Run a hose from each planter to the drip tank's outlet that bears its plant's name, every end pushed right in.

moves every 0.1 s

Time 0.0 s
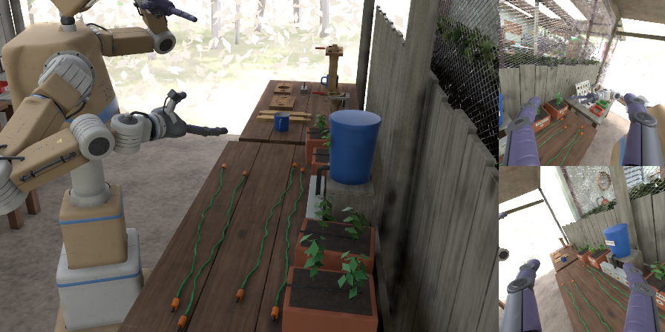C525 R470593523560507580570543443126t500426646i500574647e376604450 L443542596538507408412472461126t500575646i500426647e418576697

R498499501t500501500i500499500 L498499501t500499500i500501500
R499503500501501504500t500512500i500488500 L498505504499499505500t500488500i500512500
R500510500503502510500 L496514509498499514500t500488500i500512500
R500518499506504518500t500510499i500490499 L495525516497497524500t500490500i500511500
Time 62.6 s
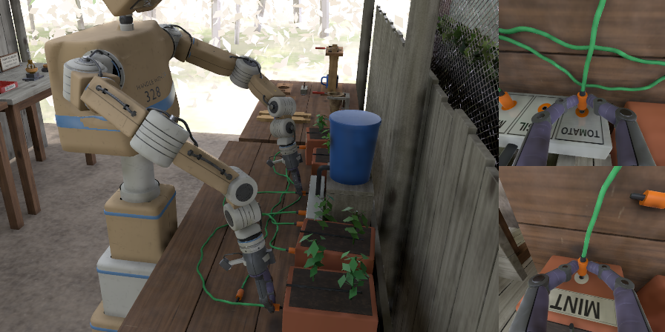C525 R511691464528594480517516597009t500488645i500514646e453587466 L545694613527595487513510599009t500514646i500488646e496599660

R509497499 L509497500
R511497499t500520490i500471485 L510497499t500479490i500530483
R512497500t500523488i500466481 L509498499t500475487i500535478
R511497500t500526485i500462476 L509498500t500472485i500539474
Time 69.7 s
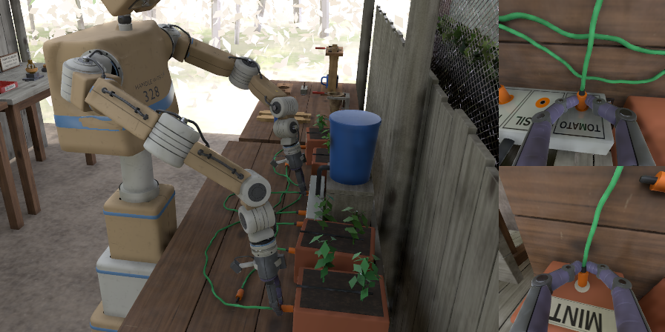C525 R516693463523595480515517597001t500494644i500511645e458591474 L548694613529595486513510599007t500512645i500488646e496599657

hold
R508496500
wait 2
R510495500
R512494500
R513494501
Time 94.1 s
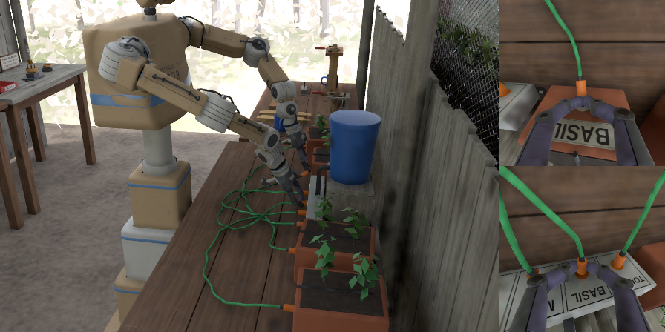C525 R544695595548586517518471594008t500488645i500512645e476602552 L556691654533592480518515597000t500508644i500496643e507590703

R499499500500500500500i500456468 L498499500t500500502i500499503
Lt500497501i500499502
Lt500496500i500498500
Lt500492497i500512495
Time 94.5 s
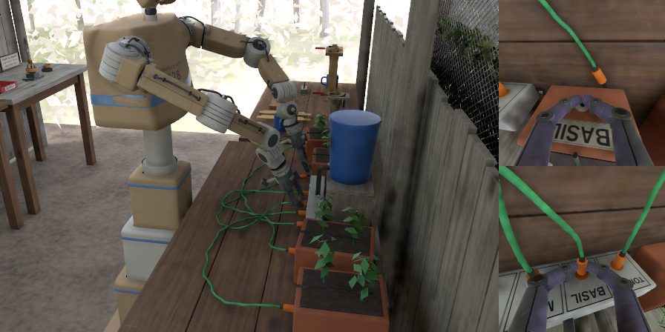C525 R544695595548586517518472594008t500488645i500512645e476602552 L556691654533592480518515597000t500507646i500492647e507590703

Lt500483490i500528484
Rt500532479i500455465 Lt500473482i500541470
L499498500500499500500t500477485i500535475
R501498499 L498497501501495500500t500487491i500523485
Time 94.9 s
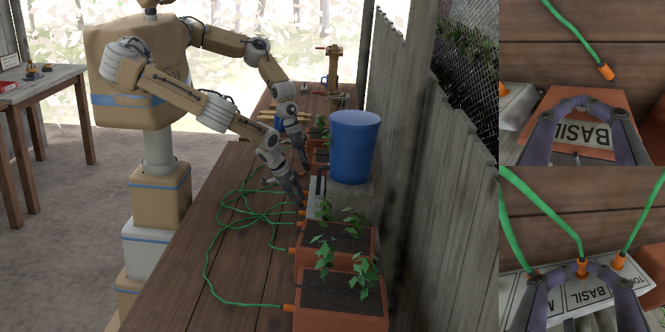C525 R544695595548586517518472594008t500488644i500512645e476602552 L556691654534592480517515597000t500505645i500495646e508590703

R502498499 L496496503502491499500t500506498i500499497
R503498498 L494494504503487499500t500519501i500481501
L494493506504483499500t500519502i500478503
R504497498 L494494506504482499500t500513502i500483503
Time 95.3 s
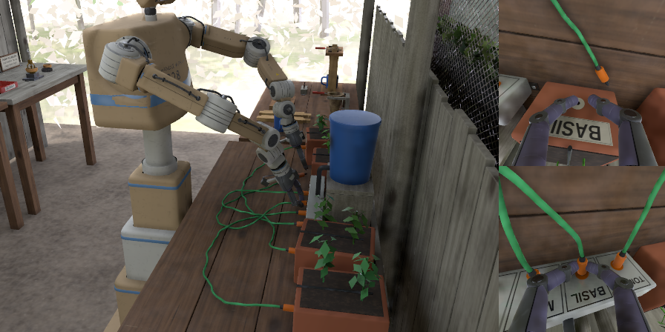C525 R544695595548586517518472594008t500488644i500512645e476602552 L554689656537592490499511599022t500521645i500482646e508590702

R505497497 L493496507504482500500
R506497497 L493498507504482500500i500498500
R507497497 L493500507505483500500t500499500
R508497497 L494502507505483501500i500501500
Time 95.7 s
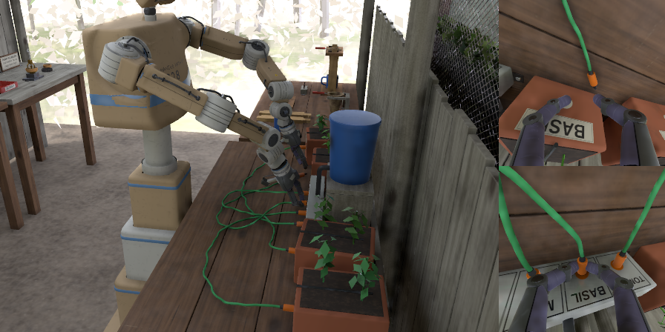C525 R544695595547587517518472594008t500488644i500512645e476602553 L552689660538592506473505596033t500526646i500475647e507592696

R509497497 L495503505504483501500
L497502504503486500500
R508496496 L498501502502491500500t500499500
hold
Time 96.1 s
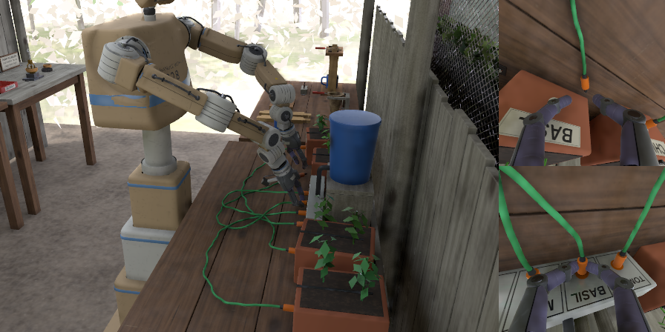C525 R544694595547587517518472594008t500488644i500512645e476602553 L550690662535592517455501589031t500524646i500476647e505595689

L499499501501499500500
hold
hold
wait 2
L500499499
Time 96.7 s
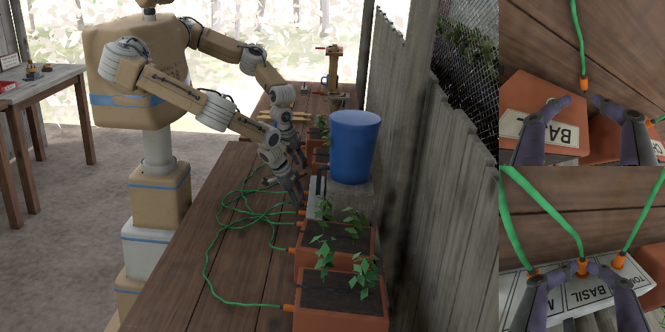C525 R544694595547587518518472594008t500488644i500513645e476602553 L550690662535592518454500589031t500524646i500476647e504595688

hold
hold
hold
R508496497500502499500
R509496497500502501500
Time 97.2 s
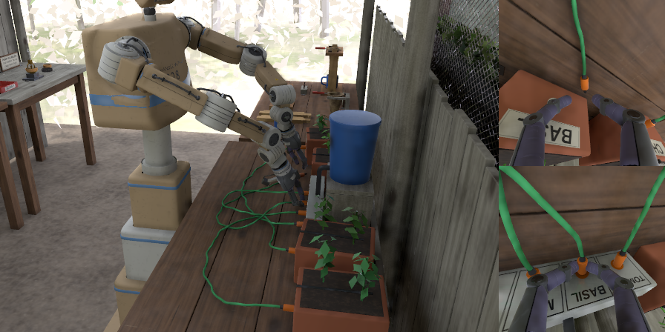C525 R544694595546587517518471594008t500488644i500512645e476602553 L550690662535592518454500589031t500524646i500476647e504595688

R509496497500501502500
R509495497500501502500
R510495497501501501500
R510496497501502501500
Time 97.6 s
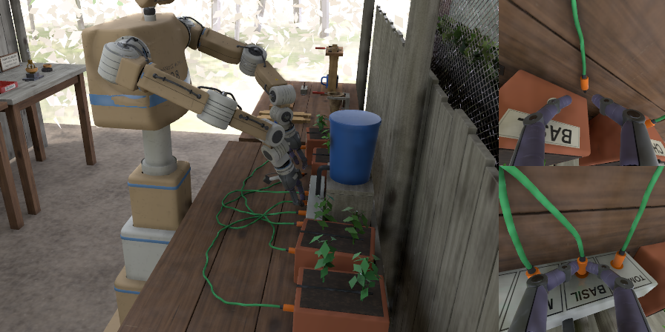C525 R545694595541589519519471594008t500488644i500512645e477601556 L550690662535592518454500589031t500524646i500476647e504595688

R509496497500502500500
R509497496 L500499500
hold
hold
R510496496
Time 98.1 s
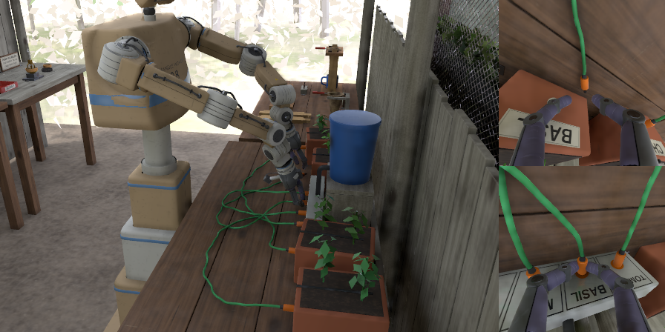C525 R545694595540590519520471594008t500488644i500512645e477601557 L550690662535592518454500589031t500524646i500476647e504595688

hold
hold
R511496496
hold
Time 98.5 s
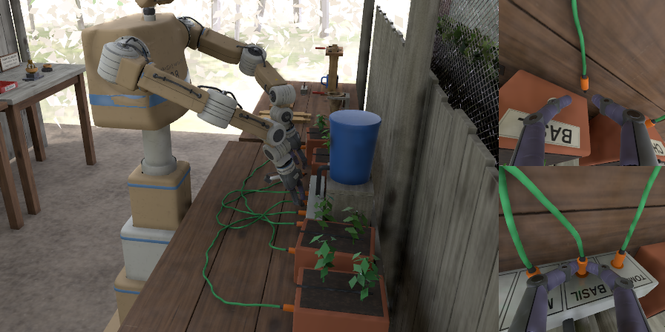C525 R545694595540590519520472594008t500488644i500512645e477601557 L550690662535592518454500589031t500524646i500476647e504595688

hold
Rt500525484i500458468
hold
Rt500526483i500457467
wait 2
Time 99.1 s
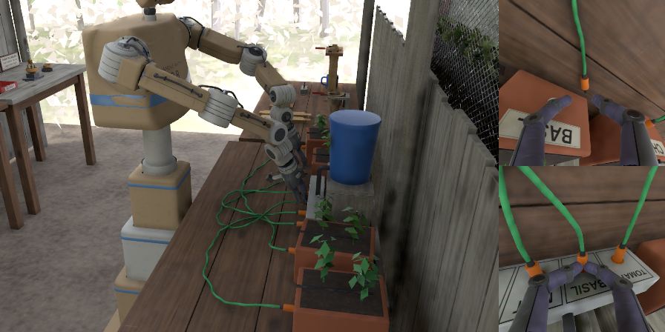C525 R547693594541589518520471594001t500493642i500510644e478600557 L550690662535592518454500589031t500524646i500476647e504595688

R502500498
R500499499
R498499499
R497499500
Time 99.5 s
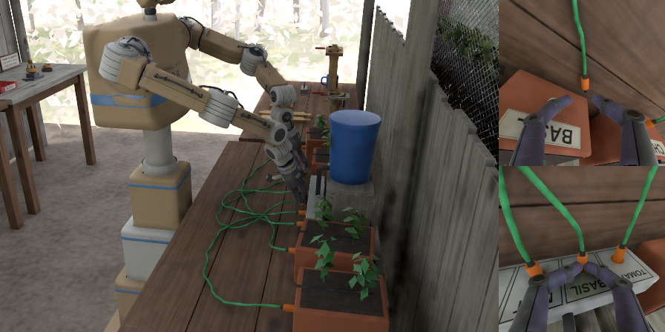C525 R547693594542589518520471594001t500493642i500510645e477600556 L551690662535592518454500589031t500524646i500476647e504595688

hold
hold
R497498500500500501500i500458467 L497505503500499500500
R497497500t500517491i500468479 L496514505500498500500
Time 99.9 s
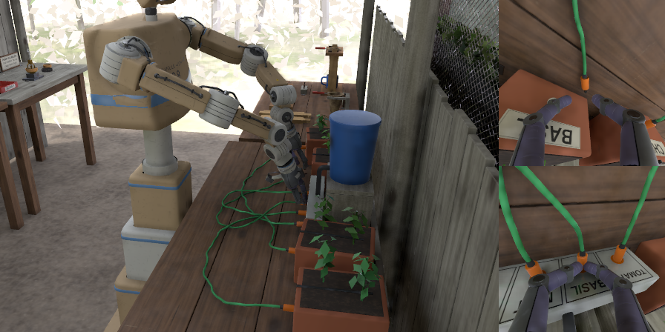C525 R547693594542589518520471594001t500493642i500510645e478600556 L551691662535592518454500589031t500524646i500476647e504595688

Rt500498500i500492495 L496520504500498500500
R496496499t500485504i500512502 L497521503
R490485496t500482504i500516502 L498517502500499500500
R485473493t500484503i500517503 L498511500
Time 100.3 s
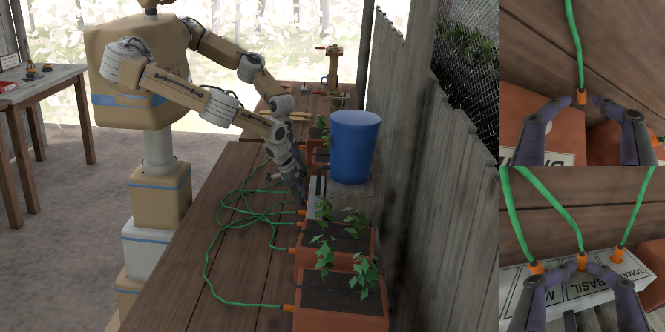C525 R545691594541589518521472594020t500480645i500517645e478598552 L550700664534592519452500587031t500524646i500476647e501602685

R484469493t500494501i500508501
R487475495t500499500i500502500 L498500500
R492485498t500501500
R497494500t500501500
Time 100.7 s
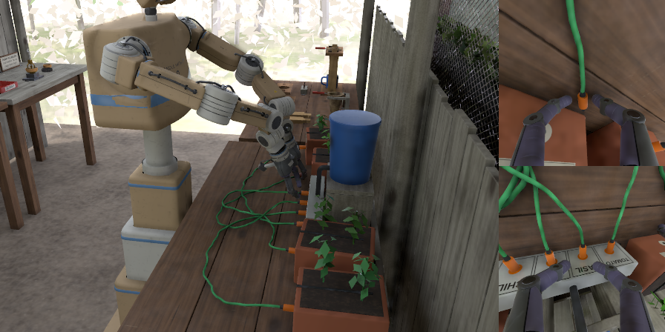C525 R540681591542589518521471594034t500474646i500525646e477593543 L550702663534592519451500587030t500524646i500477647e500603684

Rt500501500
hold
Lt500495500i500506500
L499499502
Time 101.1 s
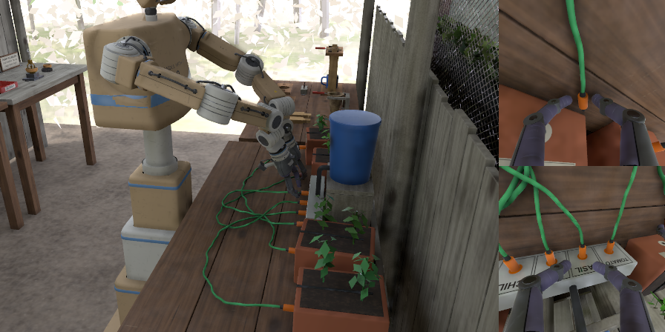C525 R540681591541589518521472594033t500475646i500524646e477593543 L550702663534592519451500587028t500523646i500477647e500603684

L499500502t500495500
L498500502t500495500i500506500
Lt500495500
Lt500495500i500506500
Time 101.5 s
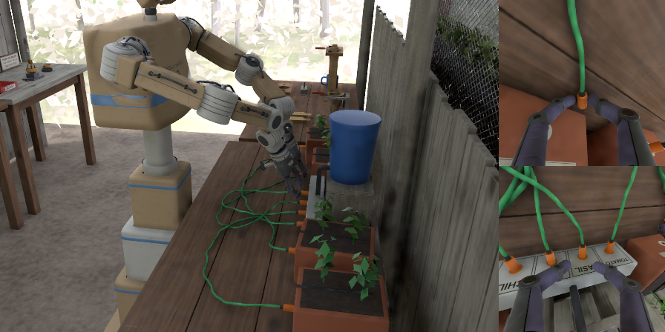C525 R540681591541589518521471594033t500475646i500524646e477593543 L550702663534592519451500587016t500516646i500483647e500603684

Lt500495500i500506500
Lt500500501i500506500
Lt500489495i500519492
Lt500476487i500535479
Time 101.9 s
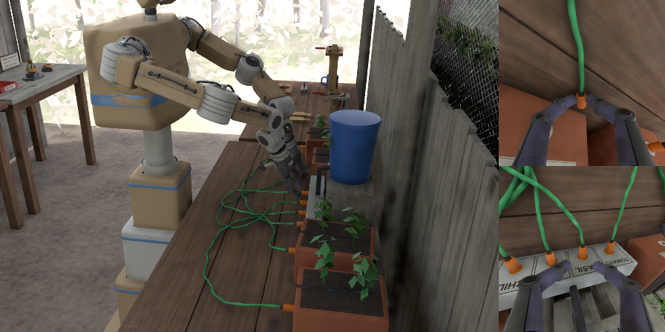C525 R540681591541589518521471594033t500475646i500524646e477593543 L551702663534592519451500587011t500513646i500486647e500603684

L498501502t500467478i500545466
L498501501t500469479i500544467
L497500501t500468480
L497497501
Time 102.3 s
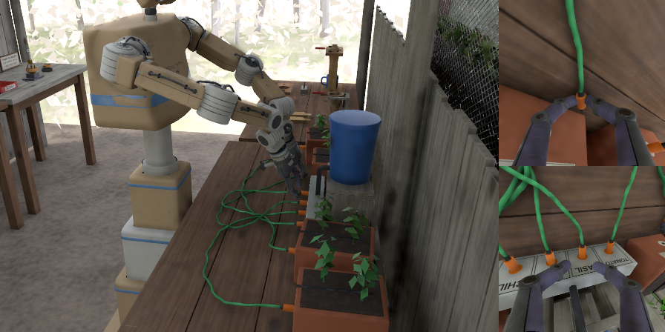C525 R540681591541589518521472594033t500475646i500524646e477593543 L551702663534592519451500587008t500511645i500487646e500603684

L497494501500501500500t500469481i500545468
L497489502499505499500t500471483i500542471e508489512
L496486501498510499500t500476487i500536478
L496485501497514500500t500482491i500528485
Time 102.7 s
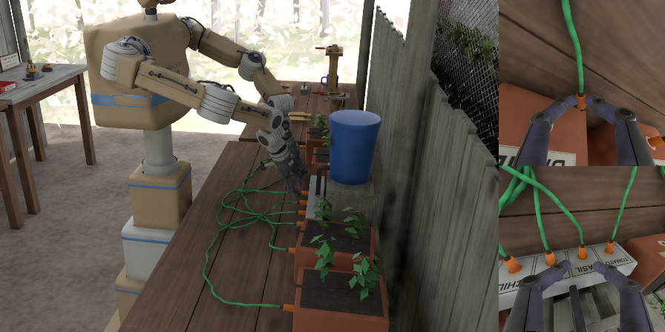C525 R540681591541589518521471594033t500475646i500524646e477592543 L550699663536592515458502591008t500512645i500487646e503599689

L496485500496517500500t500485493i500523489
L497486497496518500500t500483492i500525487
L496488495496518500500
L496490492496519500500t500485493i500523489
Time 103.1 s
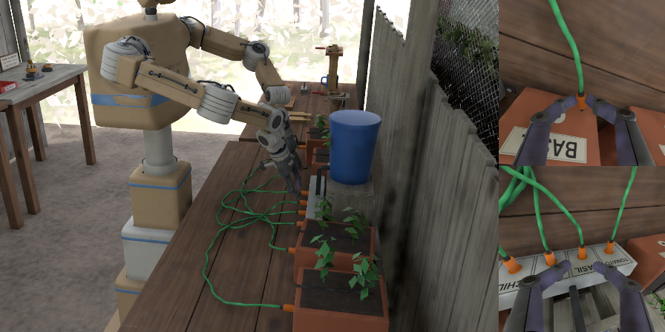C525 R540681592541589518521472594033t500475646i500524646e477593543 L549693662539592501483507598009t500512645i500487646e507593701

L497492490496519501500
L497495491496518501500
L498496492496517501500
L499497495497514501500e501495505
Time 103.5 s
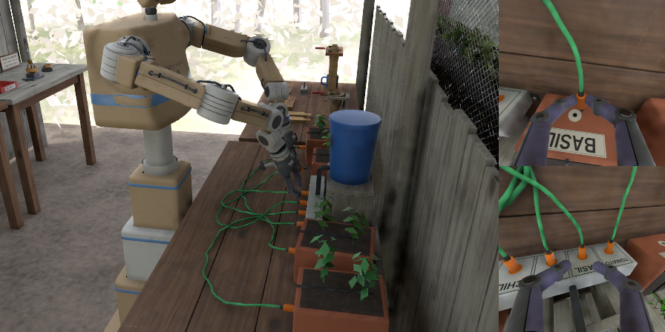C525 R540681592541589518521472594033t500475646i500524646e477593543 L548691658536592486509512599009t500512645i500487646e507590707

L498498497498510500500
L499498499499505500500
L499498500
L499498500
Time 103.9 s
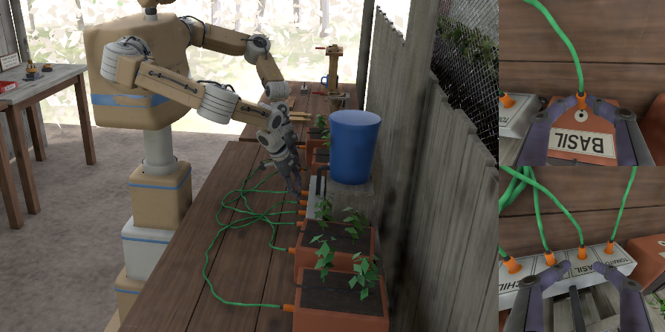C525 R540681592541589518521472594033t500475646i500524646e477593543 L548691657533592481518514597009t500512645i500487646e508588708

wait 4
L498498500
hold
hold
hold
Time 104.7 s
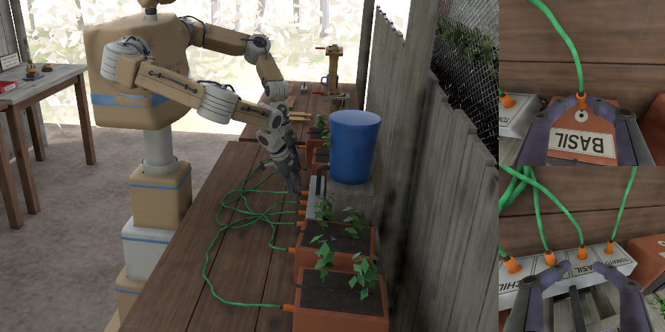C525 R540681592541589518521472594033t500475646i500524646e477593543 L548691657533592481518514597009t500512645i500487646e508588708

L502499499t500483492i500525488
L504498498500499500500
L505498497
L506498497
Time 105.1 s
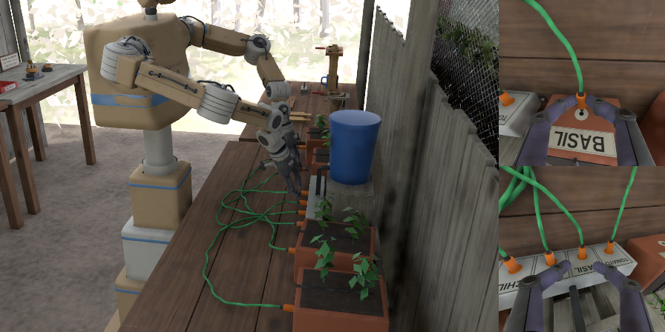C525 R540681592541589518521472594033t500475646i500524646e477593543 L549691656534592481517514598009t500512645i500486646e508589707

L507498498
L508498499
L508498499
L508498499
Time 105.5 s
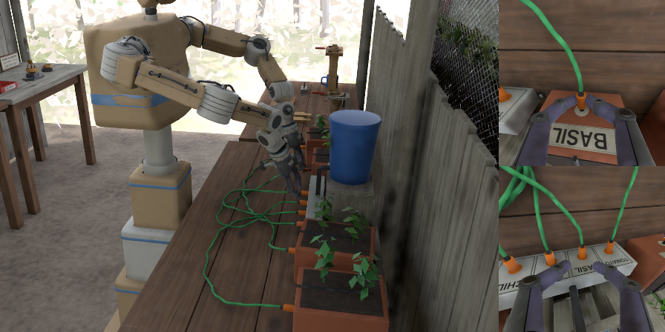C525 R540681592541589518521472594033t500475646i500524646e477593543 L553691655533592481517514598009t500512645i500486646e508589705

L507497499t500481491i500528485
L506498500t500478488i500533481
L504498500t500475486i500537477
L505498500t500472483i500541473
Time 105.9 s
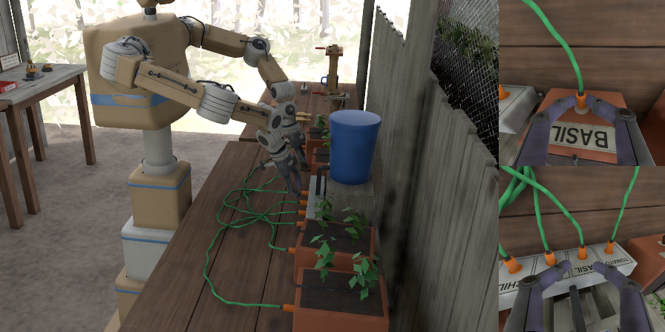C525 R540681591541589518521472594033t500475646i500524646e477593543 L554691655533593481517514598008t500512645i500487646e507590703

L505497500t500469481i500544468
L506497500t500467478i500548463
L507497500
L507497500
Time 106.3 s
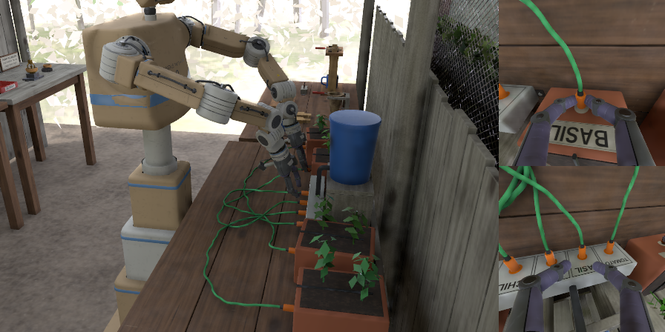C525 R540681592541589518521472594033t500475646i500524646e477593543 L555691655532593481517514598008t500511645i500487646e507590703

L508497500
L509497500
hold
hold
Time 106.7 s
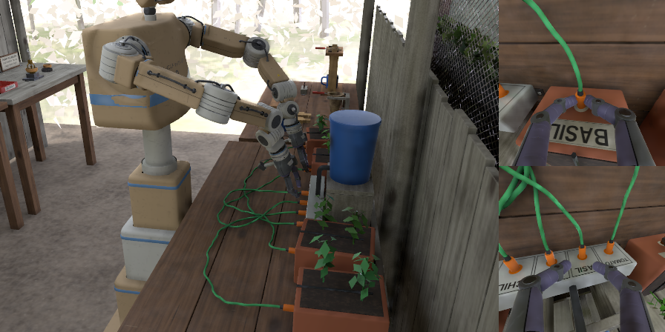C525 R540681592541589518521472594033t500475646i500524646e477593543 L556691655532593481517514597007t500510644i500486646e507590702

hold
hold
R499498500 L502497500
L500497500
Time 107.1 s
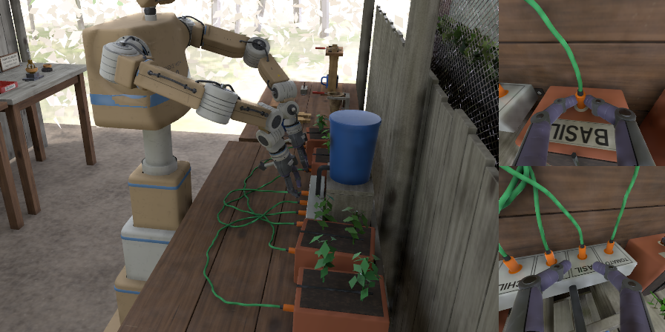C525 R540681591541589518521472594033t500475646i500524646e477593543 L556691655533593481517514598007t500510644i500486646e507590702

L499498500
L498498501
L497498501
hold
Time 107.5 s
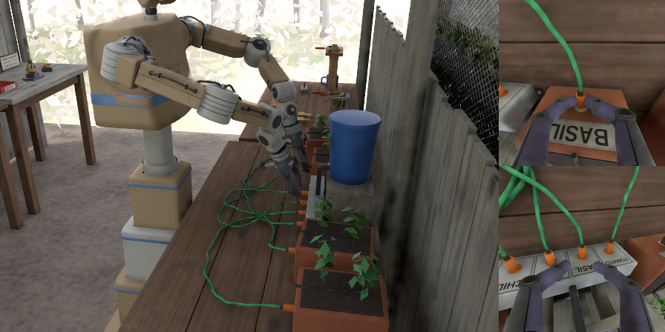C525 R540681592541589518521472594033t500475646i500524646e477593543 L556691655534592481517514598007t500510644i500486646e508590703

Lt500470481i500546466
Lt500475486i500540474
Lt500482492i500529485
L498497500t500494497i500511496
L498496500t500501500i500499500
Lt500503500i500497500
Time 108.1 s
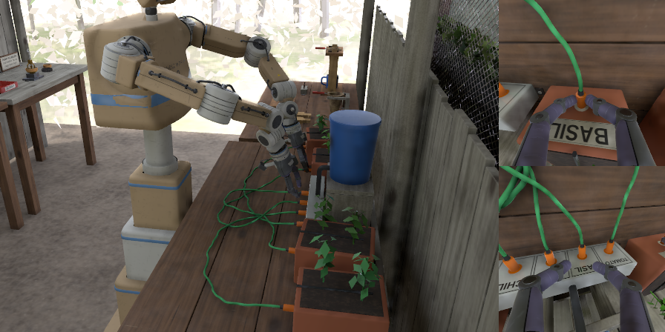C525 R540681592541589518521472594033t500475646i500524646e477592543 L556691655534592481517514598011t500513645i500485647e508590703

L498495501t500504499i500496499
L494487503t500510500i500491499
L490477505i500492500
L488466506t500506501i500495500e504474515
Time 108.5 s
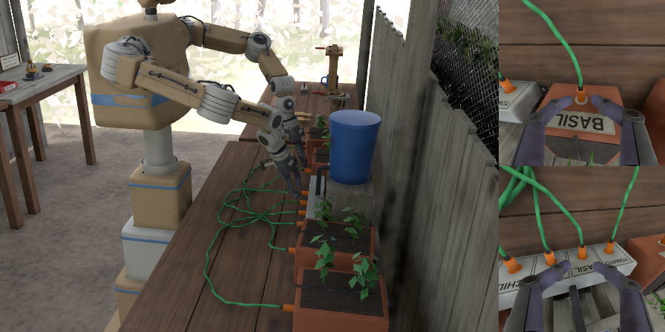C525 R540681592541589518521472594033t500475646i500524646e477592543 L553684656534592481517514598029t500523645i500477646e508586707

L487460506t500503501e503469517
Re502497503 L491466504e502476511
L496476501
L499487500
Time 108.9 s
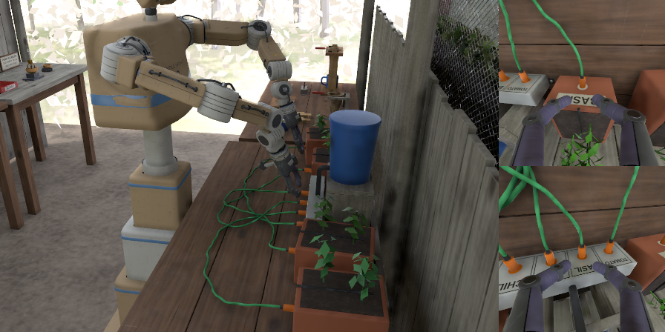C525 R540681592541589518521472594033t500475646i500524646e478592543 L550672658534592481517514598031t500524646i500476646e509576713

L499495500
hold
hold
B499500500
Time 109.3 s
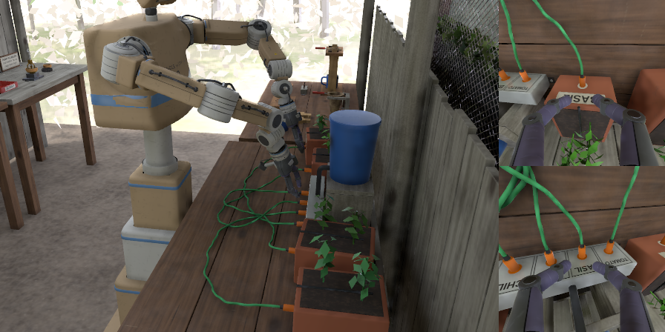C525 R540681592541589518521472594033t500475646i500524646e478592543 L551672658534592481517514598031t500524646i500476646e509575713

B491500500
B476500500
B461500500
B451500500
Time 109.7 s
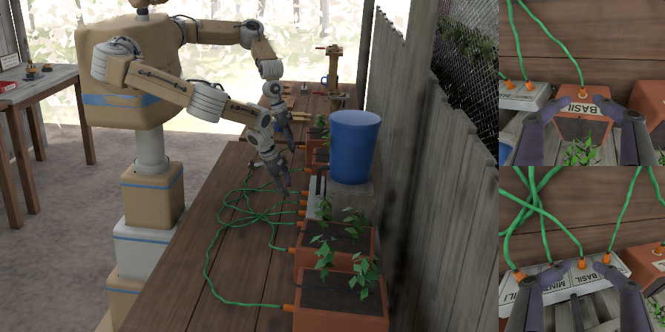C525 R529681594541589518520472594033t500475646i500524646e468591544 L539672660533592481517514598031t500524646i500476646e500575715

B447500499
B449500499
B459500500
B473500500
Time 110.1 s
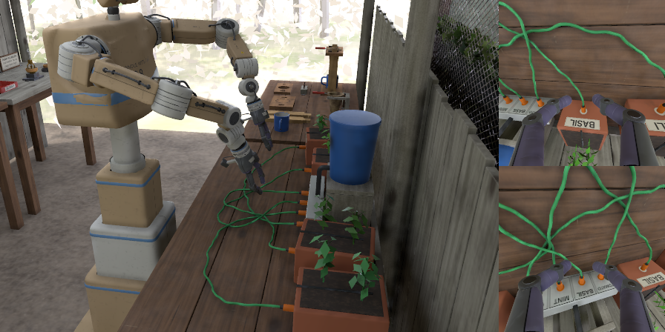C525 R508680597541589518521472594033t500475646i500524646e448592549 L519671663534592481517514598031t500524646i500476646e480575718

hold
hold
hold
hold
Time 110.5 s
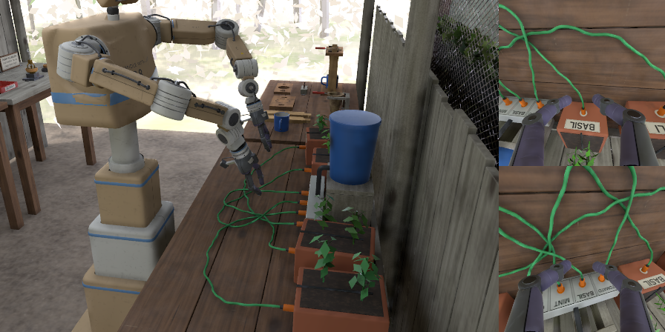C525 R509681597541589518521472594033t500475646i500524646e446592549 L519672663533592481517514598031t500524646i500476646e477575718

hold
hold
hold
hold
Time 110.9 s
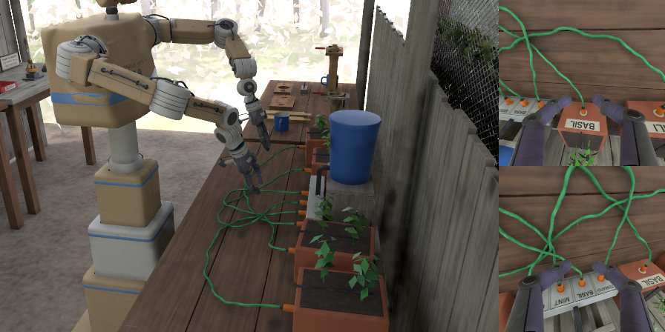C525 R508681597541589518521472594033t500475646i500524646e446592549 L519672664534592481517514598031t500524646i500476646e477575719

hold
hold
hold
hold
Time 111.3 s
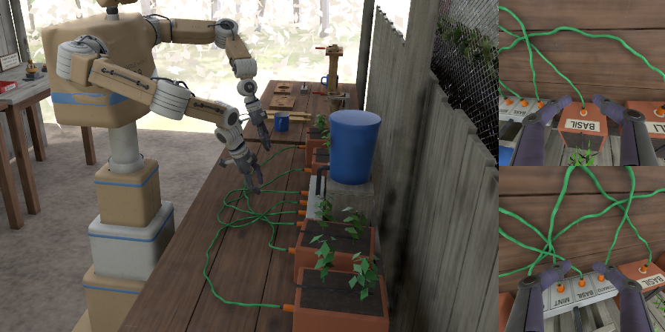C525 R508681597541589518521472594033t500475646i500524646e446592549 L519672663533592481517514598031t500524646i500476646e478575719

hold
hold
hold
hold
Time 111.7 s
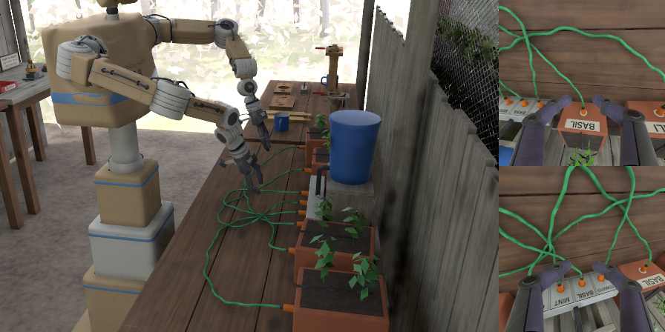C525 R508681597541589518521472594033t500475646i500524646e446592549 L519672663533592481517514598031t500524646i500476646e478575719

done
